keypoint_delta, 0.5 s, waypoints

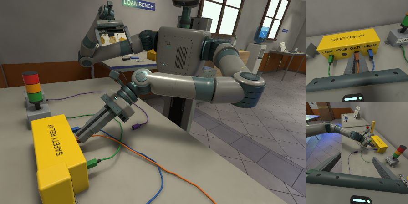R -165 103 807, 36 51 -78, -93 13 -34, 128. L -188 327 407, -66 57 -48, -59 -1 81, 14. Camera 379, 4 43 90, 100 -9 0

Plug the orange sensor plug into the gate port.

R500500499 L491500493509500489492500511
